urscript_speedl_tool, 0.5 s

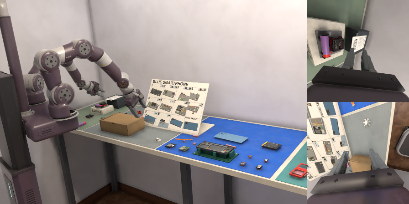R -124 544 1722, 30 88 37, -54 48 -69, 66. L -432 580 2344, 52 59 62, 37 -81 46, 24. Base. Camera 716, -3 28 96, 100 10 0

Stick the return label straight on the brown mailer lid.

speedl(in_tool([0.000, 0.000, 0.000, 0.00, 0.00, 0.00]), a=5) # right
rq_move(76) # right
speedl(in_tool([-0.006, -0.031, 0.056, 0.00, 0.00, 0.00]), a=5) # left
rq_move(190) # left
set_base([0.000, 0.000, 0.000])
